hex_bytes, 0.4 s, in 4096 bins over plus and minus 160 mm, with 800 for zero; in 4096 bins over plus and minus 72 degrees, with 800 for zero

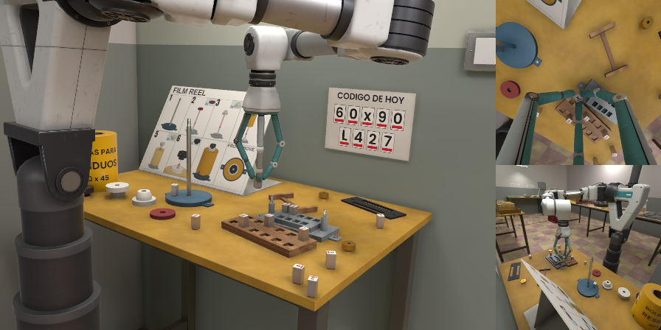R 33 262 1028, 0 100 1, 85 0 -52, 15, tips 0 -15 199, 10 6 199, -12 8 199. Base. Camera 1162, 1 23 97, 100 -3 0

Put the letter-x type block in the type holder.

8E9B44817808809C94FF6800800800800800800800800800800800800
